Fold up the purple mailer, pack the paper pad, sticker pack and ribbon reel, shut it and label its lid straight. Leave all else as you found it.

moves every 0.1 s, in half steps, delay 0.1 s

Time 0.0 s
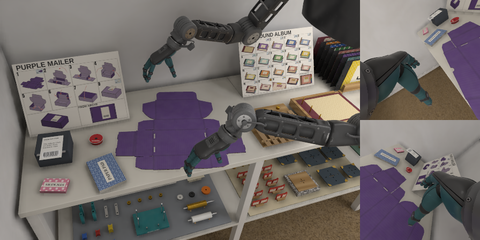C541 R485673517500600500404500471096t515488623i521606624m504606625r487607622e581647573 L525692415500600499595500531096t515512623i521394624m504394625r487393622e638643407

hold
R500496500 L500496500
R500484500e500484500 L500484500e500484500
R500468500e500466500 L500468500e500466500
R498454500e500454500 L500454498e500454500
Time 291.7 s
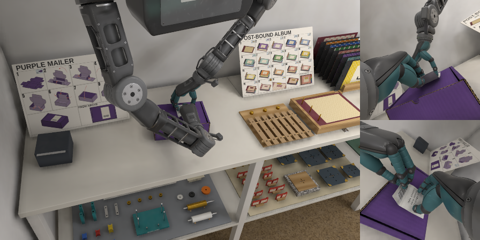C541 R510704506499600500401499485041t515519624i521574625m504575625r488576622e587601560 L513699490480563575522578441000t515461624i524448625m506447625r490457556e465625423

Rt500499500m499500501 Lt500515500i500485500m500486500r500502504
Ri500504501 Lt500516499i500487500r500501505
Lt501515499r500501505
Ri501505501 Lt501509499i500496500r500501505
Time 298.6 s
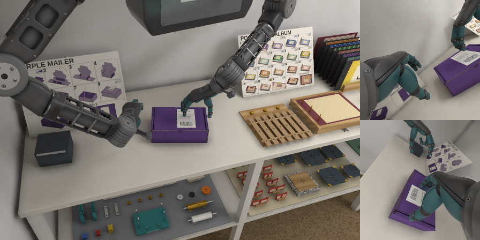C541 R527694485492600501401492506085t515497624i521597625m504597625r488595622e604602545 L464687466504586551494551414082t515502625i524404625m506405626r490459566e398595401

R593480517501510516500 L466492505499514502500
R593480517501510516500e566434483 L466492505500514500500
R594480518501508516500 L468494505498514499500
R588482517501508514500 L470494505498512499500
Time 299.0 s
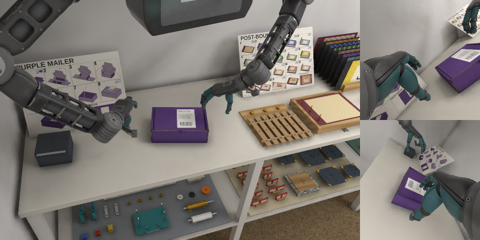C541 R544690488482598502402482512084t515498624i521596625m504596625r488596622e615592543 L458685467508586550486551415083t515502625i524404625m506404625r490459566e393590403

R554488513502506510500 L480496503500508500500
R519496503
hold
L500500500
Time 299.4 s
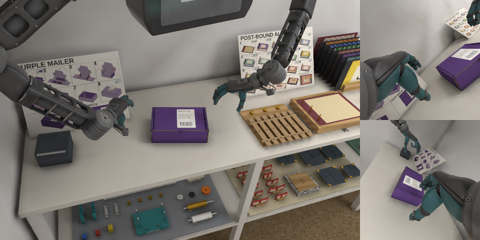C541 R553688490476597504404476515084t515498624i521596625m504596625r488596622e621584542 L455685467511586549482550416083t515502625i524404625m506404625r490459566e389587404

hold
hold
hold
hold
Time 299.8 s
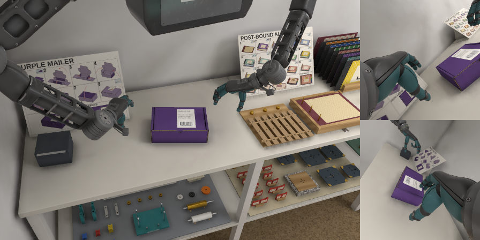C541 R553688490476597504404476515084t515498624i521596625m504596625r488596622e621584542 L455685467511586549482550416083t515502625i524404625m506404625r490459566e389587404

hold
hold
hold
hold
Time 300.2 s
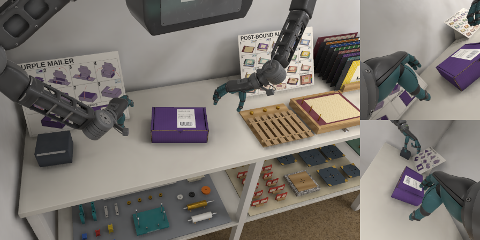C541 R553688490476597504404476515084t515498624i521596625m504596625r488596622e621584542 L455685467511586549482550416083t515502625i524404625m506404625r490459566e389587404

done
